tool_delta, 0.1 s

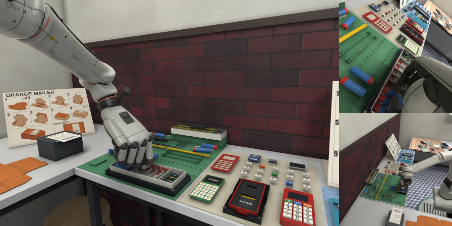R -128 289 601, -17 98 13, 84 21 -51, 6, tips 24 48 154, 25 85 157, 9 64 89, -14 61 80, -31 59 73. Base. Camera 309, -1 20 98, 100 3 0

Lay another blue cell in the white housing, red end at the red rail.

R511493481493500500503t501497501i500501500m500500503r500499501l500499501 B500500500
